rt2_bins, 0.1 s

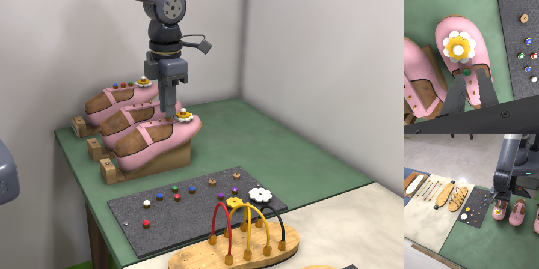R 489 -121 147, 1 -1 -100, -26 -97 0, 20. Camera -65 -781 508, 64 63 -44, 71 -70 2

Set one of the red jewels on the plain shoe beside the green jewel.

0 115 117 130 128 128 127 209
